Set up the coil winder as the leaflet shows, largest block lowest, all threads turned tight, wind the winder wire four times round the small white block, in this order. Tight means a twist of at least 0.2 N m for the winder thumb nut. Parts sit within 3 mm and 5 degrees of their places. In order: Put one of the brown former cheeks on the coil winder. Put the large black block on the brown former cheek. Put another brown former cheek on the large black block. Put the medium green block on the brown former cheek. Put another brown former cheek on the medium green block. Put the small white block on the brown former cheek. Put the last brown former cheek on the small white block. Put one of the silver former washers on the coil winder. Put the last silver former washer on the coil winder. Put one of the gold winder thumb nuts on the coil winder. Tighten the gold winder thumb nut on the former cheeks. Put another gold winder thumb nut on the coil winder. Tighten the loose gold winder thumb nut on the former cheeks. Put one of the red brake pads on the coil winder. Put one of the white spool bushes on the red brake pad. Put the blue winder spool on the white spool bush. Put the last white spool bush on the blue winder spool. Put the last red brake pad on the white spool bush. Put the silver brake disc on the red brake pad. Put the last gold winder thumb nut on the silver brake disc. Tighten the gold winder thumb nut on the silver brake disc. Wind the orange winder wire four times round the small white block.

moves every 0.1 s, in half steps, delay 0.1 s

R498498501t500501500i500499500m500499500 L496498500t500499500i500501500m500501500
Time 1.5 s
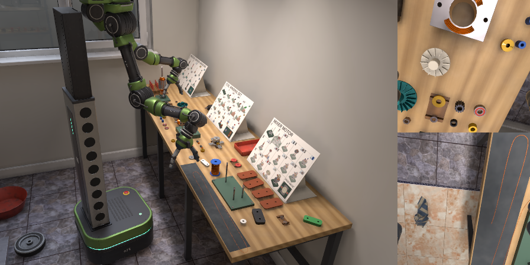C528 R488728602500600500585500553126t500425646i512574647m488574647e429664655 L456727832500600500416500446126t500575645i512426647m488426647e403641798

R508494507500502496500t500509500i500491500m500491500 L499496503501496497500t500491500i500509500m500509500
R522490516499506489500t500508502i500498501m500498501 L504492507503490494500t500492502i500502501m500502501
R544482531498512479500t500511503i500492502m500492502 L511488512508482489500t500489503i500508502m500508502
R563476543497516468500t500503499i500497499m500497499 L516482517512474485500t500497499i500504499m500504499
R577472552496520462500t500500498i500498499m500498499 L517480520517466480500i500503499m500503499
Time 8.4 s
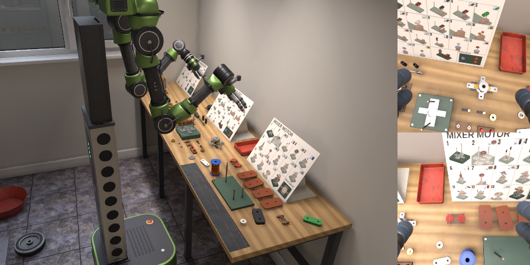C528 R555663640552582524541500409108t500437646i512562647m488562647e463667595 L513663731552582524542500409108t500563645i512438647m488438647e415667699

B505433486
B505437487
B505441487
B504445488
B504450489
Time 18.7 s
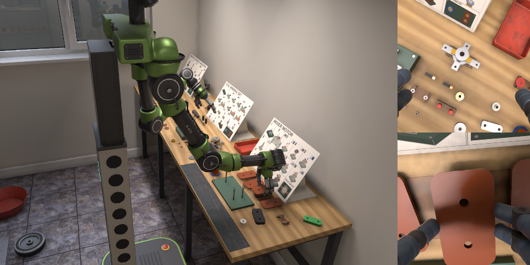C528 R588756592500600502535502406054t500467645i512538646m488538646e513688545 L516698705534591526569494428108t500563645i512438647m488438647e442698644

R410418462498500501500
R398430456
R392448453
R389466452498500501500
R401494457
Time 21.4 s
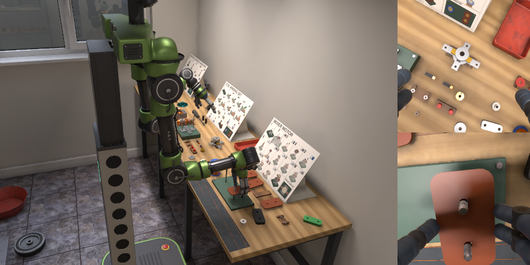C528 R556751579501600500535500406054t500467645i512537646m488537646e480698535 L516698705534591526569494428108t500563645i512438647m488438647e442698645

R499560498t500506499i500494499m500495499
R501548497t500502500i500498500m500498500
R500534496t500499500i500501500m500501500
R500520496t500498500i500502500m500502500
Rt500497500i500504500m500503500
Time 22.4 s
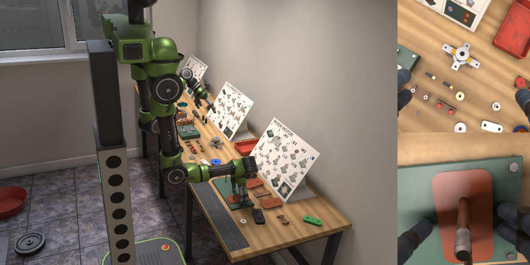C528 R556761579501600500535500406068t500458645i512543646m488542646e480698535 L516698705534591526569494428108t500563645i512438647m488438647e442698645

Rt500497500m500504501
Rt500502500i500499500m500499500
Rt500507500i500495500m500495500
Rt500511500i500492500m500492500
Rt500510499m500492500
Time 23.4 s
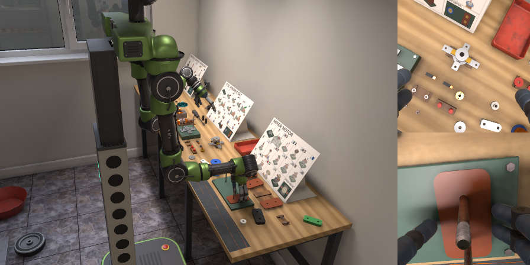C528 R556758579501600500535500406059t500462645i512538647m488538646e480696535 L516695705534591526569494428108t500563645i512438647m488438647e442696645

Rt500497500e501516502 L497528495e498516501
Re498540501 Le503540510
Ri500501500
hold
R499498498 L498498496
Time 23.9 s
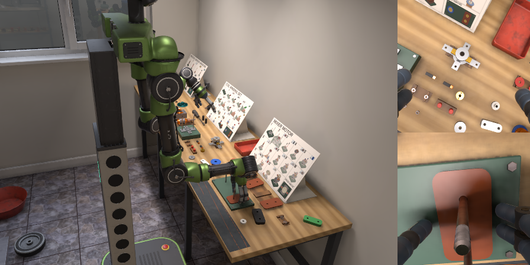C528 R556760579501600500535500406066t500458646i512541647m488541646e480697535 L516697704534590526569494428108t500563645i512438647m488438647e442697644

R498488496e499486503 L498488496e503486510
R498472496e501470502 L498470496e503468510
R501454497e501454502 L500450496e506452511
R501442497e499446503 L500438496e507444512
R501436497e499444503 L500436496e507442514
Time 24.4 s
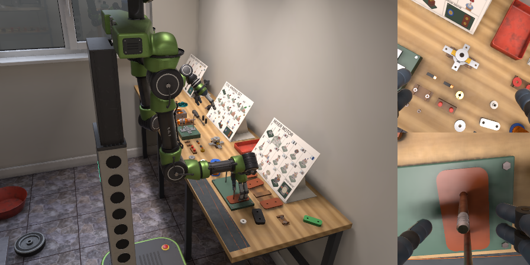C528 R556755579501600500535500406066t500458646i512541647m488541646e480694535 L516692704534590526569494428108t500563645i512438647m488438647e442693645

R499442498e498444501 L500442496e504442512
R498458496e499446503 L501456497e500444504
R498478496
hold
hold
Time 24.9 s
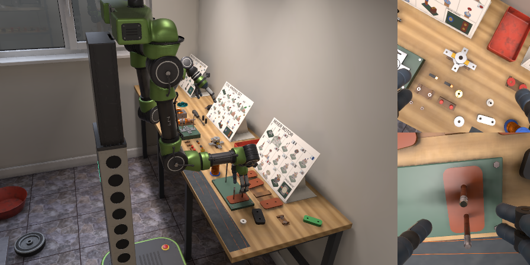C528 R556746579501600500535500406066t500458646i512541647m488541646e480683535 L516682705534590526569494428108t500563645i512438647m488438647e442682645

hold
R501488497501496497500t500501500i500499500m500499500
R501478497502490495500t500504500i500497500m500497500
R500472496505478488500t500503500
R499474494507470483500t500503500
R498478492507462478500t500501500i500499500m500500501
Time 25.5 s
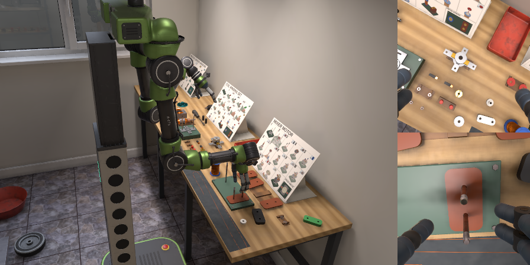C528 R556743579504600501540500408062t500460646i512539647m488539646e479682535 L516682705534591526569494428108t500563645i512438647m488438647e442682645

R500482491506458477500m500499500
R502486490506456477500 L498500496
R503488489504456478500m500499500
R503490489501456477500
R505490488501456477500
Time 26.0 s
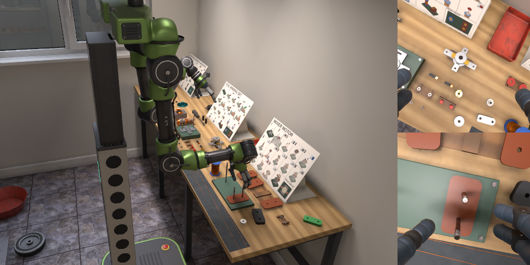C528 R556739578518598509564495423060t500461646i512538647m488538646e475682533 L516682705534591526569494428108t500563645i512438647m488438647e442682645

R504492486499456476500
R506494486497456477500
R506496486494456476500
R506498486492456477500
R506498486492456477500
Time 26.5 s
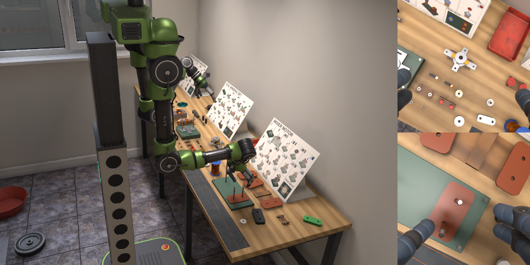C528 R558737576530594515582482446060t500461646i512538647m488538647e473683533 L516682705534591526569494428108t500563645i512438647m488438647e442682645

R506498486491456478500
R506500486490456476500 L500500496
R506502486488456477500
R506502486486456478500
R508502485486458478500
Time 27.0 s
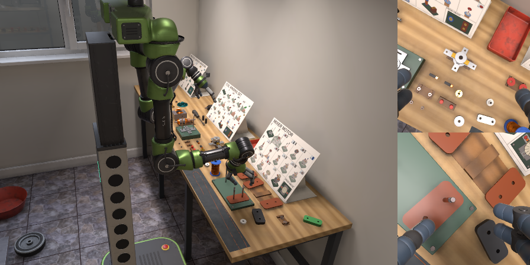C528 R559736574540589520590465475060t500461646i512538647m488538647e471683532 L516682705534591526569494428108t500563645i512438647m488438647e442682645

R508502485483458477500
R508504485483458477500
R508504485482458478500
R508504485480458479500
R508504485480460479500
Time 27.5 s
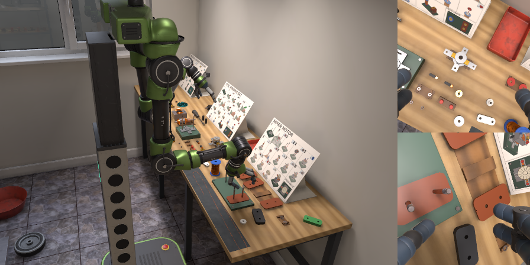C528 R561736571547585524587450507060t500461646i512538647m488538647e469682531 L516682704534591526569494428108t500563645i512438647m488438647e442682645

R510506484478460480500
R510506484478460480500
R510506484475460479500
R508508485475462479500
R508508485474462480500
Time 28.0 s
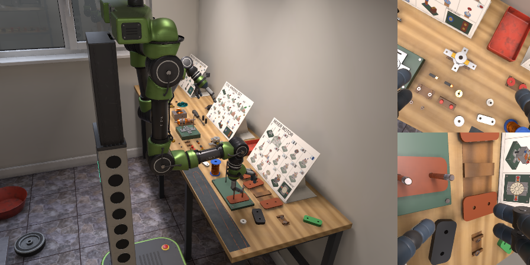C528 R563737569552582525572443538060t500461646i512538647m488538647e466682531 L516682704534591526569494428108t500563645i512438647m488438647e442682645

R508508485473462483500
R509508482473462483500
R509508482471462484500
R510510484471462484500
R510510484469462485500
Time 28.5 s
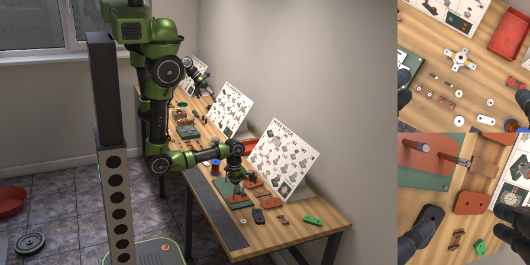C528 R565738566555580525551444566060t500461646i512538647m488538647e464682529 L516682704534591526569494428108t500563645i512438647m488438647e442682645

R510510484469464485500
R508510485468464485500
R508510485468464485500
R508510485467464488500
R510510484467464488500
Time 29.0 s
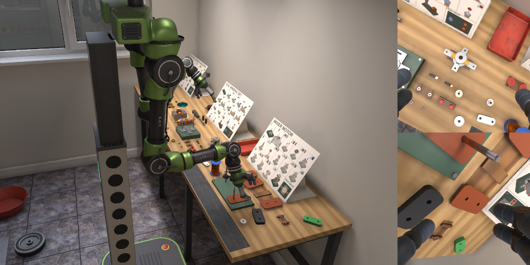C528 R567740563557579522525458587060t500461646i512538647m488538647e462682528 L516682704534591526569494428108t500563645i512438647m488438647e442682645

R510510485467464488500
R510512485465464489500
R510512485466464491500
R510512484465466494500
R510512484465466494500
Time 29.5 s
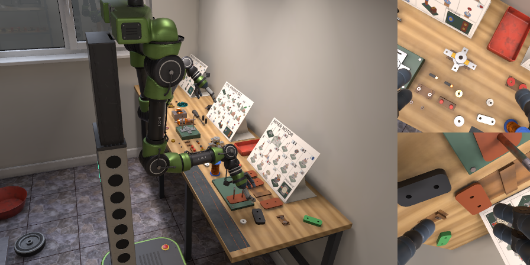C528 R569741561558580518499479598060t500461646i512538647m488538647e461682527 L516682704534591526569494428108t500563645i512438647m488438647e442682645

R510512484465466494500
R508514485465464494500
R509514486464464496500
R509512486465464498500
R510514485464466501500
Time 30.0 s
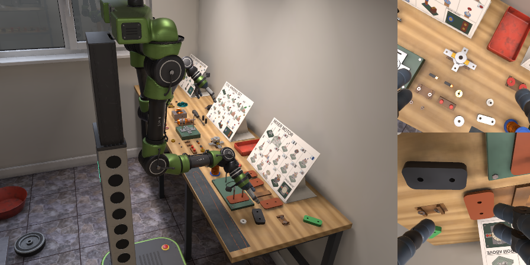C528 R571744558557581512474504597060t500461646i512538647m488538647e461682526 L516682704534591526569494428108t500563645i512438647m488438647e442682645

R510514485464466501500
R510514484465464502500
R510514485465464502500
R509514486466464504500
R509514486467464506500
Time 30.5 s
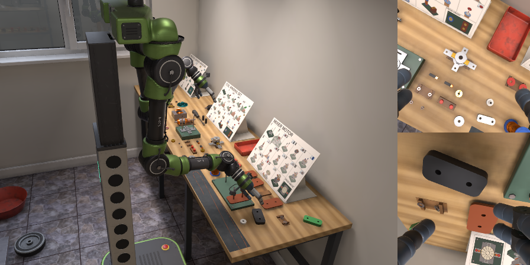C528 R573746556554584505451526583060t500461646i512538647m488538647e461682527 L516682704534591526569494428108t500563645i512438647m488438647e442682645

R509514486466464509500
R509514486467462510500
R509516486468462512500
R509516486471462513500
R510516488472462515500
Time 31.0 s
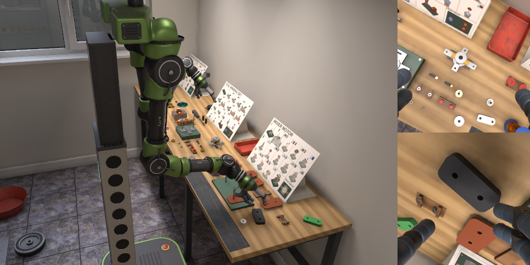C528 R575749553548588498430540560060t500461646i512538647m488538647e462682528 L516682704534591526569494428108t500563645i512438647m488438647e442682645

R508516489473462517500
R508516489474462520500
R508516489475462522500
R508516489479464525500
R507514492480464526500
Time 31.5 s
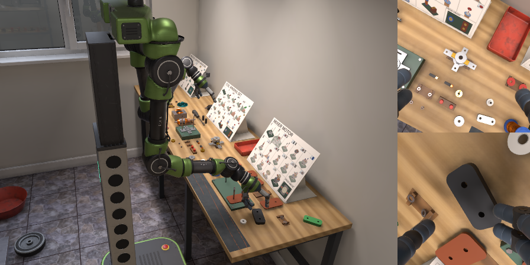C528 R576752552538592492413538531060t500461646i512538647m488538647e464682529 L516682704534591526569494428108t500563645i512438647m488438647e442682645

R507514492482464530500
R505514493484464533500
R508514494486466534500
R506514495488470538500
R506512495492474536500
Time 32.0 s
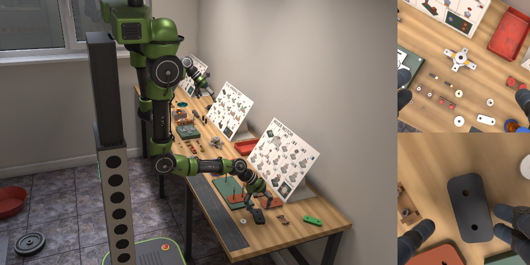C528 R577755550520597487402521505060t500461646i512538647m488538647e470682532 L516682704534591526569494428108t500563645i512438647m488438647e442682645

R503510496493480531500
R501508497497486524500
R501504497497492515500
hold
R500500496499498503500
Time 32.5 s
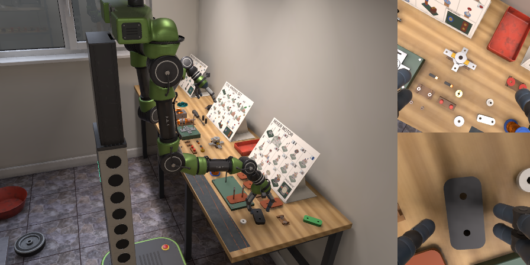C528 R577757550502599485400501491060t500461646i512538647m488538647e478682534 L516682704534591526569494428108t500563645i512438647m488438647e442682645

hold
hold
hold
R499520498
R499536498
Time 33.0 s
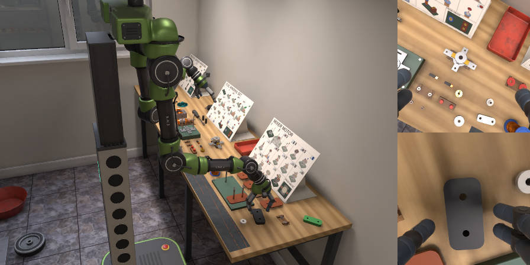C528 R577756550501599484401500490060t500461646i512538647m488538647e479682534 L516682704534591526569494428108t500563645i512438647m488438647e442682645

R498548496
R498546496
R498532496
hold
hold
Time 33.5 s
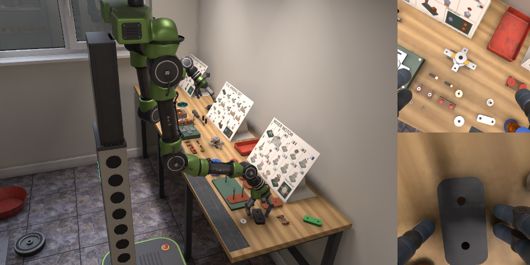C528 R577764550501599484401500490060t500461646i512538647m488538647e480682535 L516682704534591526569494428108t500563645i512438647m488438647e442682645

Rt500504500i500496500m500496500
Rt500505500i500495500m500495500
Rt500505500i500495500
Rt500505500i500495500m500495500
Rt500505500i500495500m500495500
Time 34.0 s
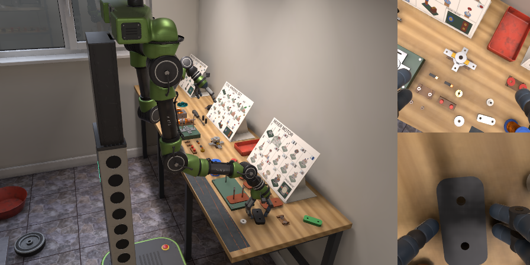C528 R577764550501599484401499490052t500466646i512534647m488536647e481682535 L516682704534591526569494428108t500563645i512438647m488438647e442682645

Rt500505500i500495500m500495500
Rt500505500i500495500m500499500
Rt500501500i500499500
Rt500506498i500495499m500495499
Rt500511497i500491498m500490499
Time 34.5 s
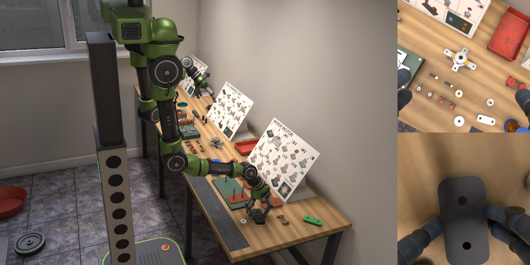C528 R577764550501599484401499490046t500470646i512531647m488536646e481682535 L516682704534591526569494428108t500563645i512438647m488438647e442682645

Rt500515495i500487497m500487498
Ri500486497m500491499
Rt500515496i500485497m500491499
Rt500514496i500484496
hold
hold
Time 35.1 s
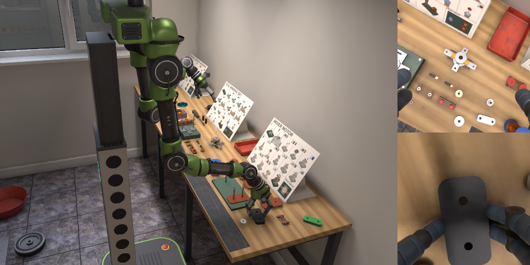C528 R577764550501599484401500490041t500473644i512530647m488531646e481682535 L516682704534591526569494428108t500563645i512438647m488438647e442682645

R501488497501502497500
R498472496501504493500
R498468496504510482500
R495472496505514470500
R494480497508520464500
R495482498509524461500
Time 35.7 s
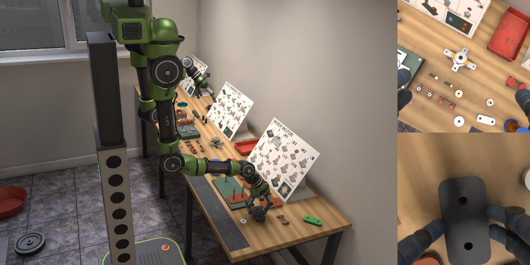C528 R577760550508599485400507494041t500473644i512530647m488531646e476682534 L516682704534591526569494428108t500563645i512438647m488438647e442682645

R494482501513530464500
R495480503515534468500
R495480503516538471500
R495480503518540475500
R493480504521542480500
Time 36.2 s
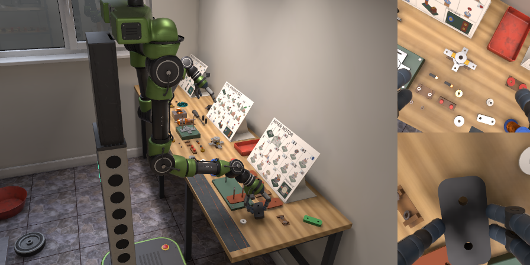C528 R577756551529595489406531516041t500473644i512530647m488531646e467682531 L516682704534591526569494428108t500563645i512438647m488438647e442682645

R494480505522542482500
R492482506524542485500
R490484507526542489500
R492484506527542491500
R490486507528544492500
